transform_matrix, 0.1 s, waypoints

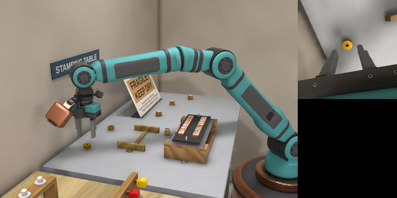R 964 341 60, 0 0 -100, -95 31 0, 46. Camera 714 1428 527, 1 -96 -29, -100 -1 -1
matrix: -0.308 -0.951 0.001 0.964 -0.951 0.308 -0.003 0.341 0.002 -0.002 -1.000 0.060; gripper: 0.046

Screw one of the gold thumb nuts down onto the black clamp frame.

matrix: -0.313 -0.950 0.004 0.965 -0.950 0.313 -0.001 0.341 0.000 -0.004 -1.000 0.022
